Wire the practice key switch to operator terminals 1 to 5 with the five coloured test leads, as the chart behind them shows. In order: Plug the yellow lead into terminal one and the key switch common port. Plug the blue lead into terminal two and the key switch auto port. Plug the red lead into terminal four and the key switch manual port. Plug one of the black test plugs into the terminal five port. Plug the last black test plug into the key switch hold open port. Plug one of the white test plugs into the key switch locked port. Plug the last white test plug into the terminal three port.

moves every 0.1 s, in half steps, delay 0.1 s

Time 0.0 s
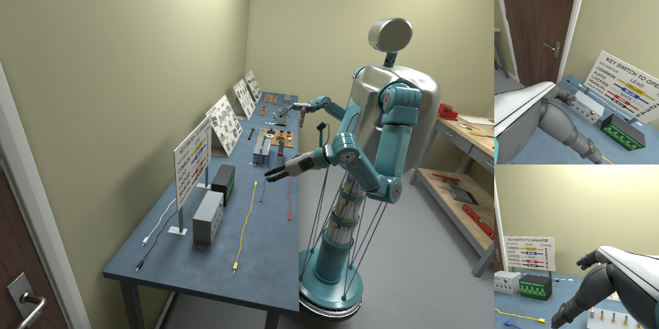C528 R567611591457564437410466527096t515488623i521606624m504606625e676618620 L537605446466556575577472557096t515512623i521394624m504394625e626617444

hold
Lm500502500
Li498500500m500519499
Li496500500m500544485
Li495500500m501555462
Lm502540457
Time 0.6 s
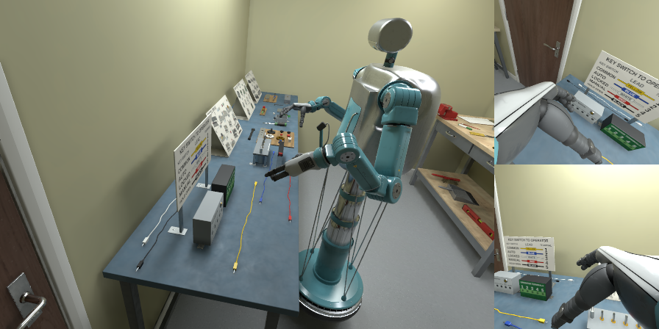C528 R567611591457564437410466527096t515488623i521606624m504606625e676618620 L537605446466556575577471557085t515512623i518395624m504429617e626617444

Li498500500m502517469
Lm501504487
Lm500501494
Lm500500496
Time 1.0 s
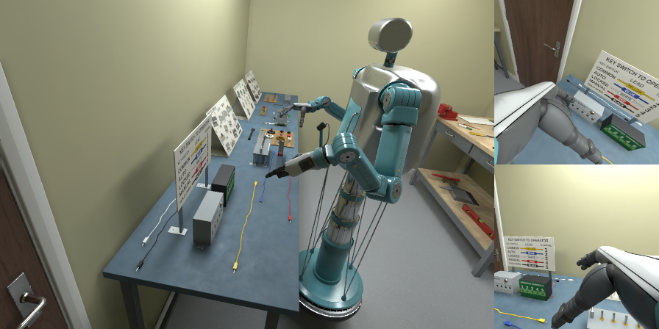C528 R567611591457564437410466527096t515488623i521606624m504606625e676618620 L537605446466556575577471557072t515512623i516395624m506456578e626617444

Rm500498500
Ri498500500m500481499
Ri496500500m500456485 Lm500500499
Ri495500500m501445462
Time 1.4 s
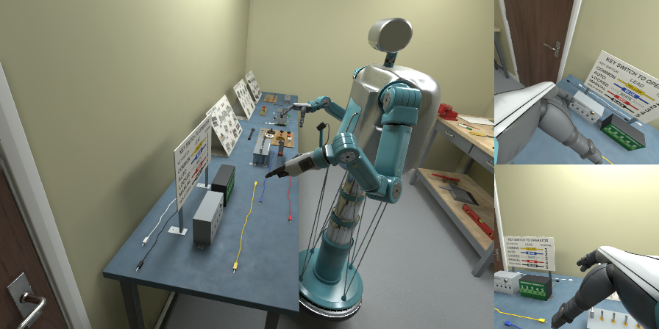C528 R567611591457564437410466527096t515488623i520606624m504593625e676618620 L537605446466556575577471557072t515512623i516395624m506456575e626617444

Rm502460457
Ri498500500m502483469
Rm501496487
Rm500499493
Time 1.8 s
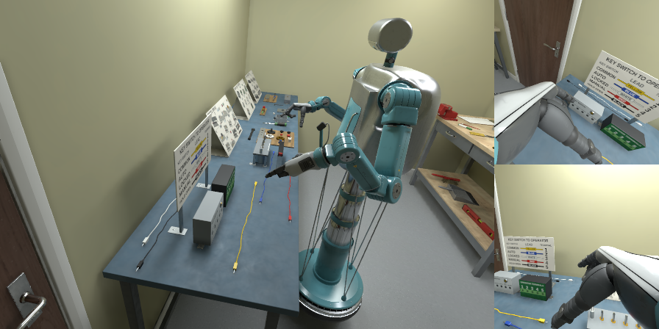C528 R567611591457564437410466527072t515488623i516605624m506544580e676618620 L537605446466556575577471557072t515512623i516395624m506456574e626617444

hold
Rm500500497 B502503500
B508511500
B515522500
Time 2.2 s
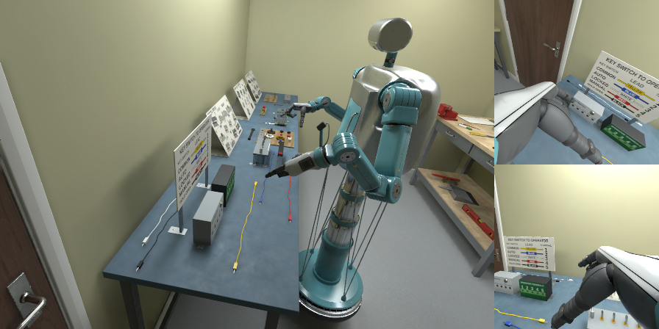C528 R566611591457564437410466527072t515488623i516605624m506544575e676618620 L536604446466556575577472557072t515512623i516395624m506456574e626617443

B522533501
B528542501
B532548501
B534551500
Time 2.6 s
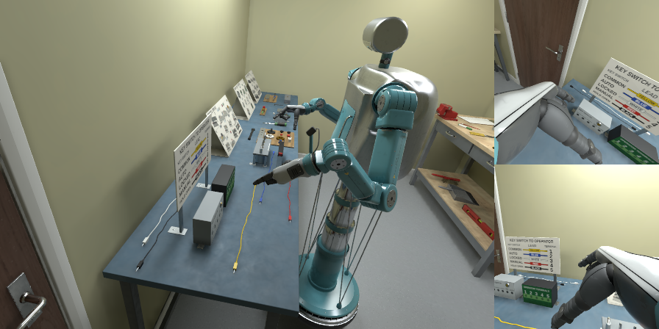C528 R554611576457564437410466527072t515488623i516605624m506544574e665618608 L524605431465556575577472557072t515512623i516395624m506456574e616617431

B535551500
B533549501
B530544501
B525537501
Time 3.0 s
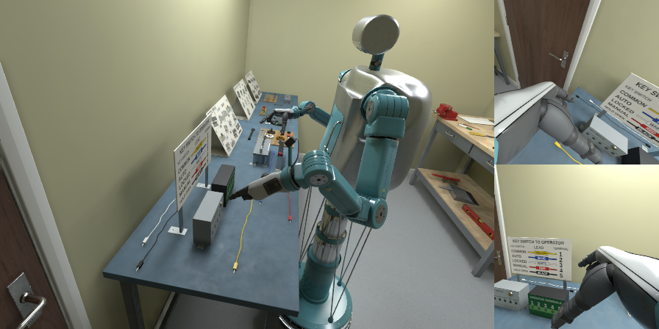C528 R536611556457564437410466527072t515488623i516605624m506544574e648618588 L507605411465556575577471557072t515512623i516395624m506456574e599617411

B519528500
B512518500
hold
hold
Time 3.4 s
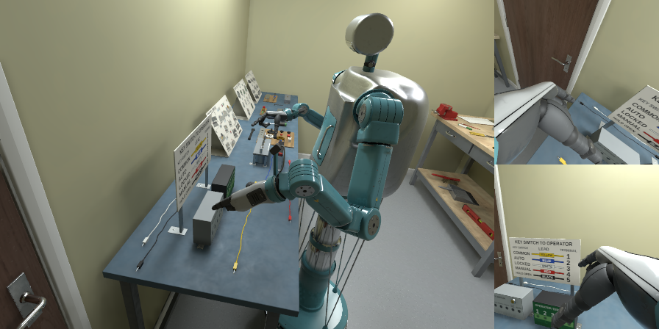C528 R527611545457564437410466527072t515488623i516605624m506544574e637618576 L498605400465556575577471557072t515512623i516395624m506456574e588617399

hold
hold
hold
hold
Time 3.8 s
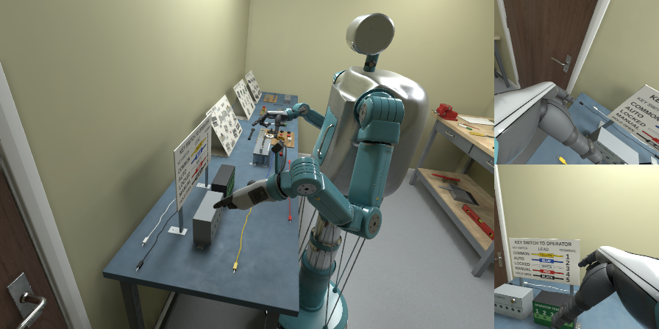C528 R528611546457564437410466527072t515488623i516605624m506544574e637618576 L499605402465556575577472557072t515512623i516395624m506456574e589617399

hold
hold
R498510501505500497500t500505501i500495501 L502510503493504499500t500495501i500505501
R496522500511502496500t500511501i500489501 L500524504486508499500t500489501i500511501
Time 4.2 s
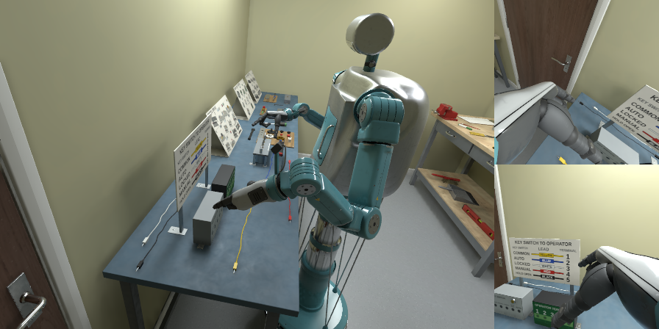C528 R528611546457564437410466527072t515488623i516605624m506544574e637618576 L499605401465556575577472557071t515512623i516395624m506456574e589617399

R496532500517502493500t500511501i500488501 L500536509477512499500t500489501i500512501
R494540501520502491500t500513500i500487500 L502542512472516499500t500487500i500513500
R494548501524504489500t500512500i500487500 L504548516468518500500t500488500i500513500
R491552500525504488500t500512500i500487500 L504552516468518500500t500488500i500513500
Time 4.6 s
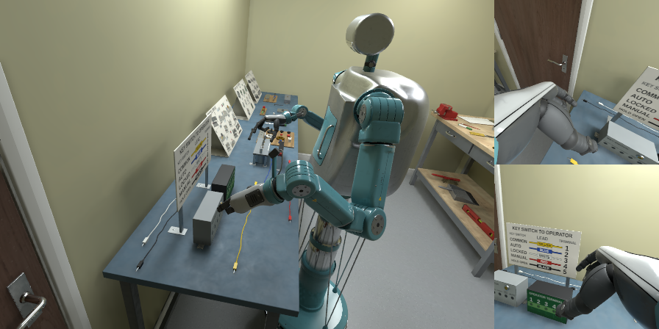C528 R527619547460574446408468524049t515503624i516589625m506544574e636618574 L499613403473569567582481553048t515497624i516411625m506456574e591617398

R493552499527504487500t500513500i500487500 L504552516468518500500t500487500i500513500
R495552498527504487500t500511500i500488500 L504552516468518500500t500489500i500512500
R496552500528504489500t500510500i500488500 L504552516466518501500t500490500i500512500
R496550497528502489500t500509500i500490500 L504552516466518501500t500491500i500510500
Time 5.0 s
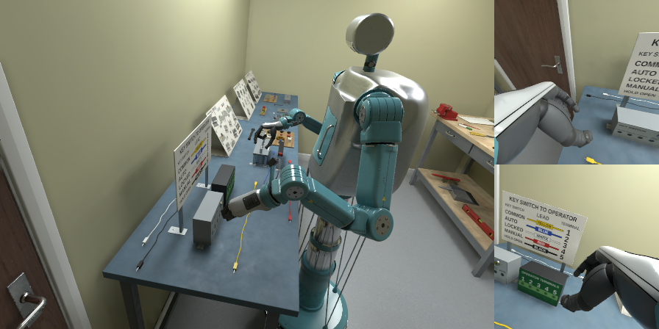C528 R526630547466586463406472521026t515517624i516573625m506544574e633621570 L501624406481583552589492545026t515483624i516427625m506456574e596617398

R498548497527502487500t500509500i499496500e486506487 L504552516467518498500t500491500i500504500
R499546498527504487500t500499500e485504497 L505552518467518498500t500501500
R500546500527504487500t501509498i501489497m500500499e486504496 L505552518468518500500t501491498i501511497m500500499
R502544499527504487500t500502500i500498500m500499500e485504497 L505554518468520500500t500498500i499502500m500500501
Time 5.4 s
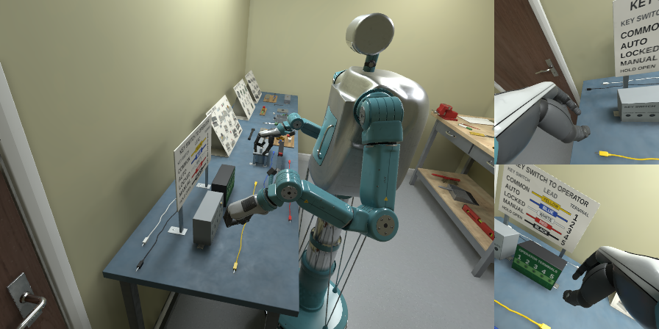C528 R526641548473594481405476518016t515524624i515566625m506544574e631622567 L502636409487594532594501534016t515476624i516434625m506456574e599616397

R502546499527504487500t500504500m500500501e482504501 L504554516468520500500t500496500m500500501
R497550499528504489500t500506499i500496499m500500499e481506495 L504554516465518499500t500494499i500504499m500500499
R495552498528504489500t501519494i503482493m500500497e476506495 L505554518466518501500t501481494i503519493m500500497
R496552497527504487500t500502500i500498500m500501500e472506499 L506554519468518500500t500498500i500502500m500500499
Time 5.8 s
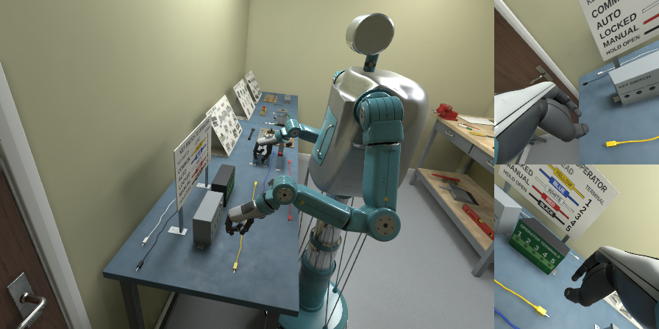C528 R526651548481598501403481516005t516532623i516560624m506543574e627623566 L503647411491599510598507520005t516468623i516440624m506456574e601617398

R496552497527502487500t499494502i498509503m500500501e472506495 L505554518468518500500t499506502i498491503m500500501
R496554497527502487500i498512504m500500502e471506493 L504556516468518500500i498488504m500500502
R496552497525504488500e467504498 L505558513467518498500i499494501
R496548497525504488500e463504504 L504556511468518500500
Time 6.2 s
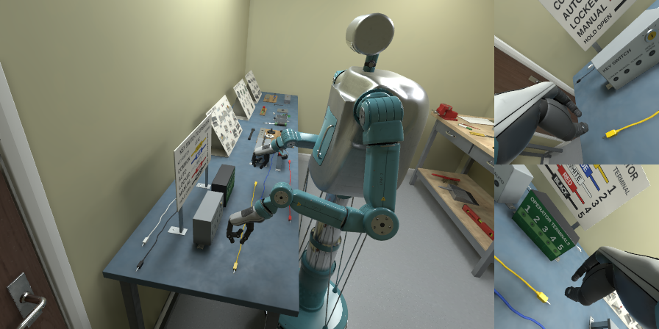C528 R525662549490597521402487515008t515530624i515563625m506544574e622624565 L504659414491599488599510505008t515470624i515437626m506456574e602618400

R499542498522502490500e464502506 L501552511469518501500
R499538498520502491500e471502498 L502548508470516500500
R499532498517502493500e476502493 L501542506477514499500
R498528497513502495500e476502495 L500534504481512499500
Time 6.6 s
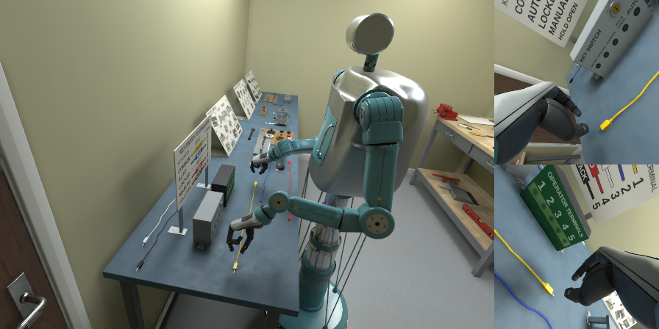C528 R525670549497593536402491516009t515529624i515564626m506544574e615625565 L504669415489594468599509491009t515471624i515436625m506456574e602619404

R498520497509500495500e479500500 L501526502484508500500
R499516498507500496500e483498503 L501518502488506500500
Re489498504 L501510502
hold
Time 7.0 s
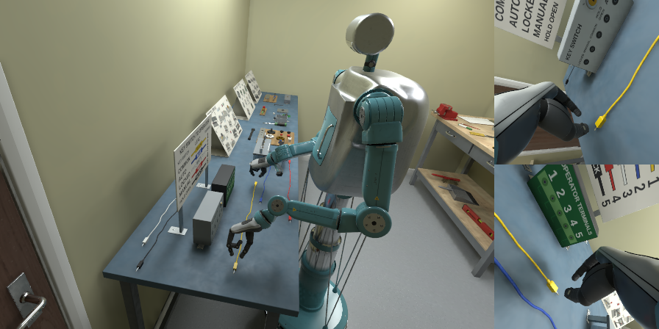C528 R525674549500590543402493516009t515529624i515564626m506544574e610625565 L504674415487590459598507484009t515471624i515436625m506456574e602620406

hold
hold
R500518500 L499518498
R500536500 L499538498500498500500
R499548498 L499548498
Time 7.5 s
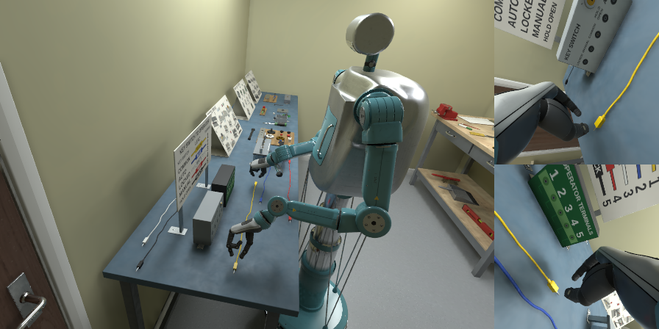C528 R525676549500591543402493516009t515529624i515564626m506544574e610625565 L504675415487590459598507484009t515471624i515436625m506456574e602620406

R499546498 L499546498
R500538500 L499538498
R500528500 L500528500
R500516500 L500516500
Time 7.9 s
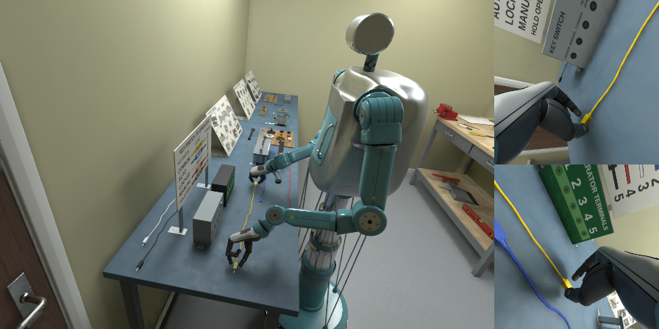C528 R525685549500590543402493516009t515529624i515564626m506544574e609625563 L504685414488590459599507485009t515471624i515436625m506456574e600622410

hold
Rt501500500
Lt502501500
hold
Rt501505500i500494500 Lt502495500i501504500
L502502499t501496500
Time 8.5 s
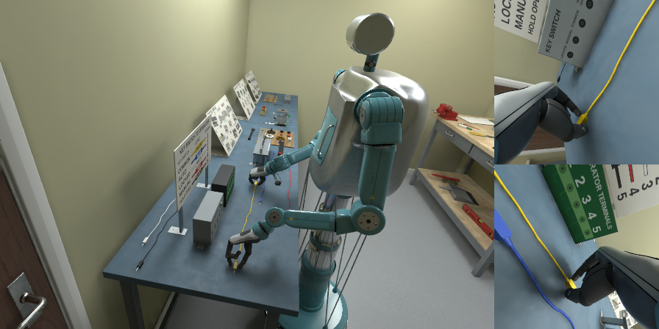C528 R525686549500591542402493516009t514529624i515564626m506544574e609625563 L504686415487590459599507485009t514471624i515436625m506456574e600622410

Ri501494500 L499500498t501496500i500504500
Rt502505500i501494500 L499500498t501495500i500504500
Ri501494500 Lt501496500i500504500
Rt501501500i500497499 Lt501496500i500505500
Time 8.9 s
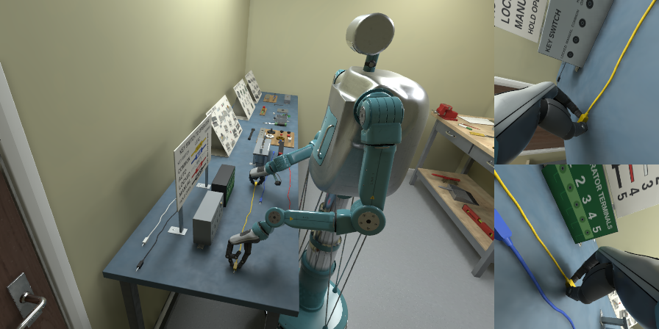C528 R525686549500591542402493516002t513533624i516558626m506544574e609625563 L504686414488590459599507485003t514466624i516441625m506456574e600622410

Rt502506498i501493497m500500499 Lt501498499i500503499
R500498500t502511496i502489495m500500497 L500498500t501494498i501507497m500500498
R501480497502498499500t503514495i503487495e495498516 L499480503500502500500t501493498m500500497
R499458494500494500500t502512496i502490496m500500497e496496525 L499456507500506500500t501495498i501504498m500500497
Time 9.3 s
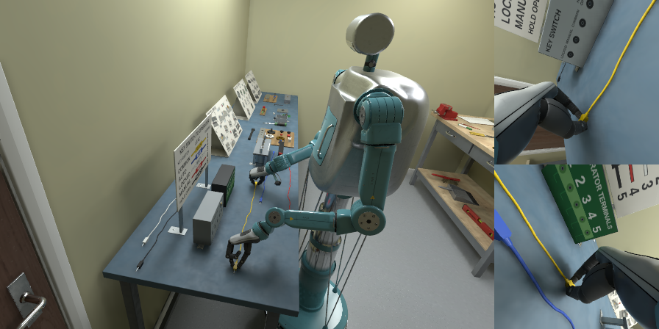C528 R525686549500591542402493516000t514534624i516555625m506544573e609625563 L504686414487590459599507485001t514465624i516443625m506456574e600622410

R496434484500484500500t502507498i501493498m500500497 L500434516500516500500m500500497
R493422472500474500500t502505499i500495498m500500497 L501422522500526500500m500500497
R491428464502468499500i500494498m500500497 L500430530500532500500t501494499i501505499m500500497
R488442458500464500500t501507498i500492497m500500497 L501444534502536499500t501493498i501506498m500500497
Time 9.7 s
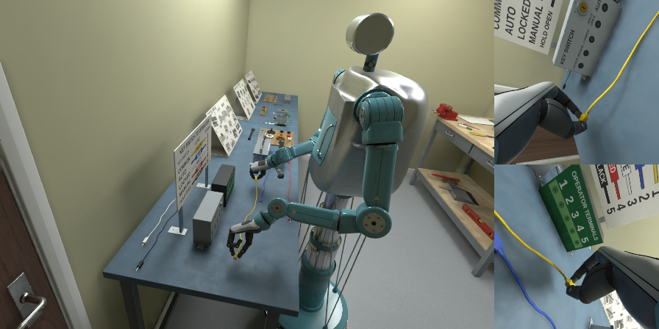C528 R524674545495590542400493505000t514535624i517556626m506544569e608624568 L504674417483590461596507474000t515465624i516443625m506456570e601619403

R487458457500464500500t501506498i500494498m500500497 L500458537502538499500t501492498i501508498m500500497
R487470457500462500500m500500497 L500468537500538500500t501491497i501509497m500500497
R489478456500462500500m500501498 L503478537500538500500t501490497i501510496m500500497
R490484457500462500500 L502484536500538500500t502488497i502511496m500500497
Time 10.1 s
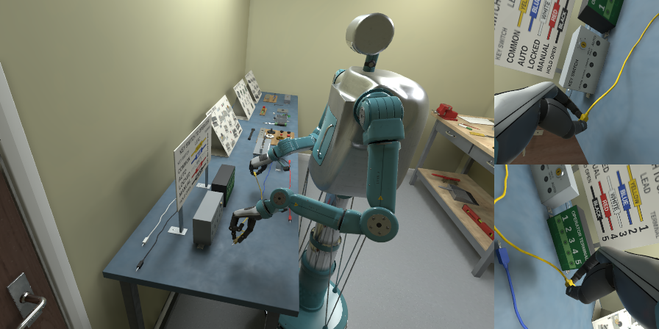C528 R521665536485590540403493479001t514534624i516556625m506544566e606623572 L504664425473590466586507450000t515464624i516443625m506456566e599613392

R489488456499464498500 L500488537503538501500t501492498i501507498
R487492457500464500500 L500494537502538499500t501491497i501508497m500499498
R489496456500462500500 L502496536502538499500t501490496i501510496
R488500458500462500500 L502498536500538500500t501492497i501509497
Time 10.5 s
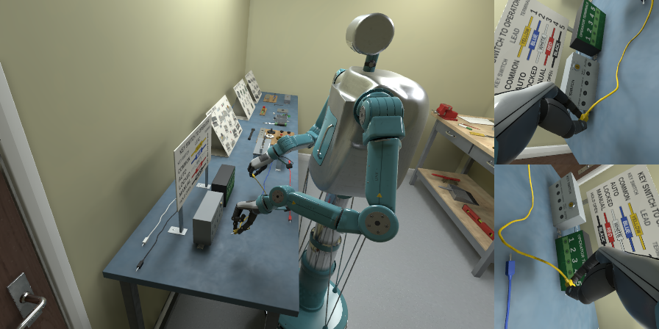C528 R519662527475590535411493454001t514534624i516556625m506545565e601622575 L504662433465590475570507429000t514464624i516443625m507456563e593608385

R488500458499462498500t501507498i501494498e463486520 L500500537500538500500t501493498i501507498
R488502458499462498500t501508498i501492498e460486518 L500502537502538499500t501494498i501506498
R487504459498462501500t501509497i501491497m500500499e460486515 L497504536502538499500t501492498i501508497
R484506459498462501500t502511497i502490496 L496506534502538499500t502491498i502509497
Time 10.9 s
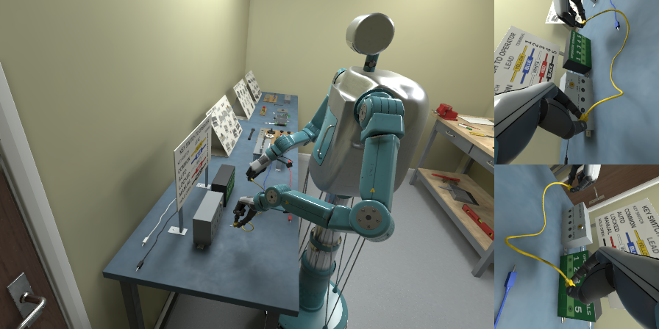C528 R516662518467590527427494432001t514534624i516556626m506545565e594619578 L504662441460590485548507412001t514464624i516443625m507455563e585602380

R482510460499462498500t502512497i502489496m500500499 L496510534502538499500t502489497i502510497
R481512462499464498500t502513496i502488495m500500499 L493512533502538499500t502488496i502511496
R480516463499462498500 L491516533500538500500t502490497i501509497
R478520464500462500500 L488520532500536500500t502489496i501511496
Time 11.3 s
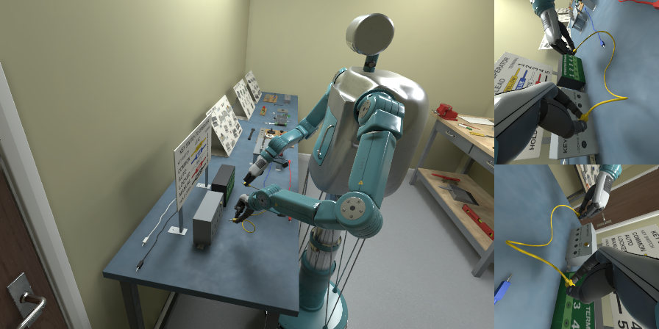C528 R512664509461590517448494415000t514535624i516555625m506545564e585616580 L503664449458590497522507403000t514464624i517443625m507455563e574596379

R476526470500464500500 L485526531500534500500t502491497i501509497
R475530475497468499500 L481528527500532500500t501492497i501508497
R472532483497474499500 L479532521502528499500t501496499i501504499
R474534489500478500500 L477534517502524499500m500500501
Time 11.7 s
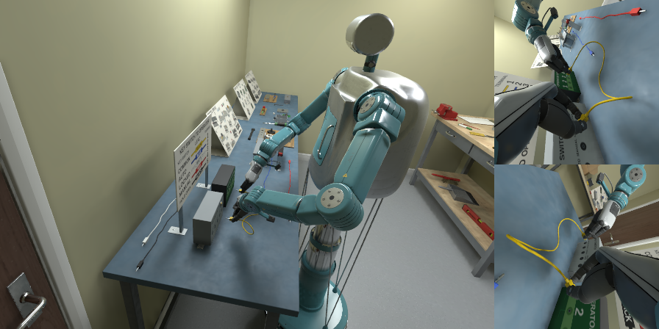C528 R507669502457590507471494404000t514535624i516555625m506545563e574611579 L499669455458590507498507400000t514464624i516443625m507455563e563595384

R479532496500484500500 L482532512500518500500t502495499
R484526500500490500500 L486524508500510500500t501495499m500501502
R491514500t502511497i502490497m500500499 L492514502500504500500
Rt501507498i501494498
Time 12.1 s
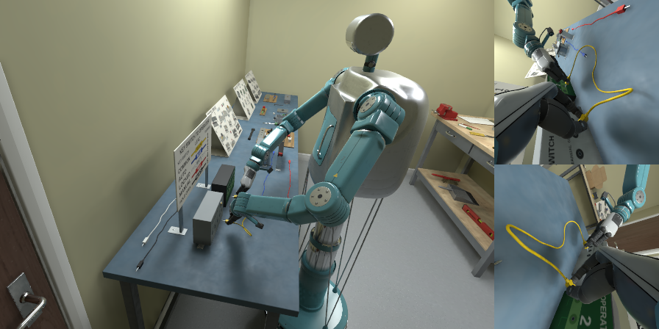C528 R502675501457590502483494402000t514535624i516555625m506545563e566606576 L495675458459590513485507401001t515465624i516443625m507455564e559600391

Rt502505499i501495499m500500501
hold
Ri501494498
Rm500500501
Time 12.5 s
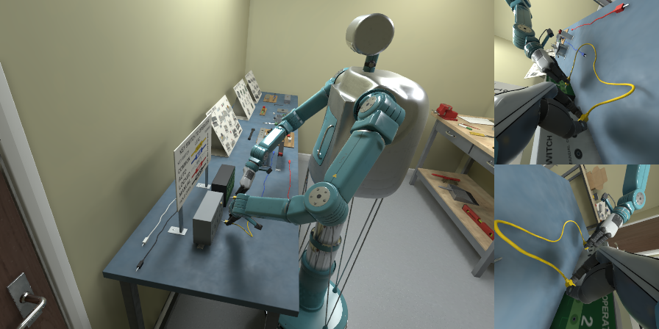C528 R502676500457590501483494402001t514534624i516556626m506545564e566606576 L495676458459590513485507401001t514465624i516443625m507456565e559600392

hold
hold
hold
R497500502 L494500501499498498500
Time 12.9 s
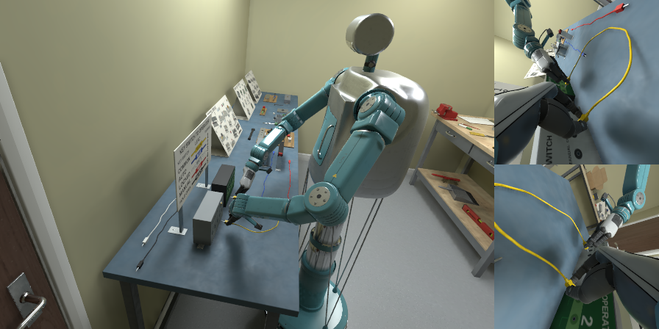C528 R502676501457590501483494402002t514534624i517556626m506545564e566606576 L495676458459590513485507401001t514465624i516443625m507456565e559600392

R492500502500504500500 L490500503499494498500
R489500501 L489500504499494498500
R490500499 L489500501499496498500
R491498500 L489500501
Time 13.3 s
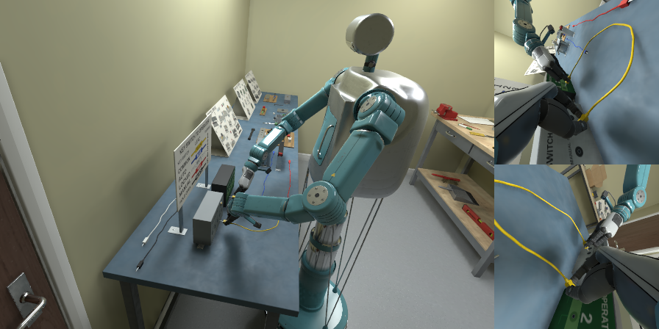C528 R500676501457590502482494402002t514534624i517556626m506545564e566606575 L493676458460591511488507401001t514465624i516443625m507456565e558600393

R489500501 L489500501
R490500503 L489498501
R491500500 L492498502
R494500501500502500500 L494500501
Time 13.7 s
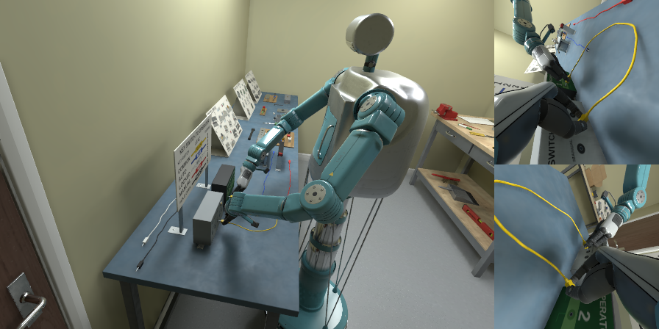C528 R498676501457590502482494402002t514534624i517556626m506545564e564605575 L491676459460591511489507401001t514465624i516443625m507456565e557600394

R496500500 L496500500
Rt500507498
L498500501
hold
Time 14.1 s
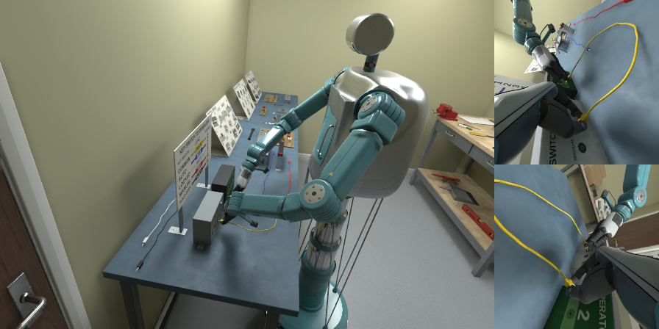C528 R498676501457590502481494402001t514534624i517556626m506545564e564605574 L490676459460591511489507401001t514465624i516443625m507456565e556600395

hold
hold
R496500500499502503500t501510497i501491497 L496500500501498502500t502492497i501508497
R494502501499504503500t501513496i501488496 L494500501501496502500t502488496i501511495
R491502500501504502500t501515495i502486495m500500499 L492500502m500499499
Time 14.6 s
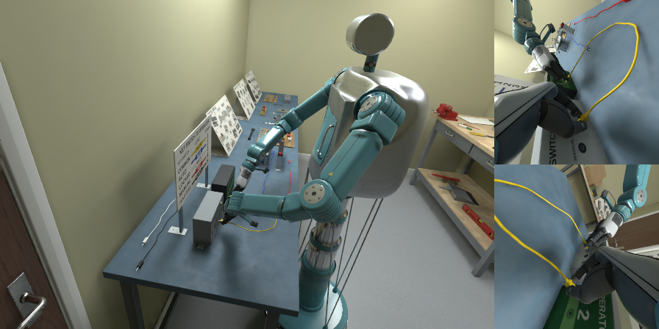C528 R498676501456590503480493402001t514534624i517556626m506545564e564605574 L490676459460591511489507401000t515465624i517443625m507456565e556600395

R489502501t502517494i503484493 L489502501500498500500t502486495i502514495
R488500502t502520493i504481492 L488502500t502483494i503516494
R488500502t502523491i504479490m500500499 L488500500t502480492i503518492m500500499
R492502502t503525490i505477489 Lt502478491i504521490
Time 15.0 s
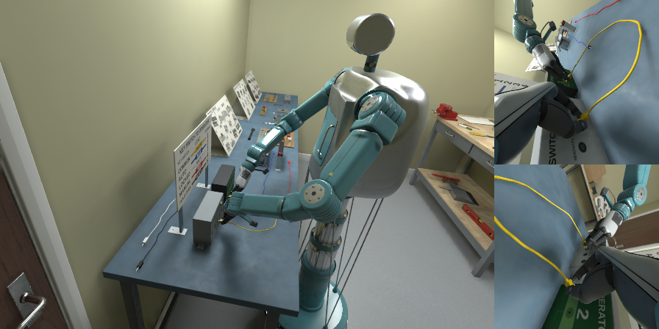C528 R496676501456590504479493402000t514535624i516555625m507545564e564606573 L489676459460591510491507401000t516464624i516444625m507455564e556601396

Rt503528488i505474487 Lt503475490i505523489
L496500500t503474488i505524488
hold
hold
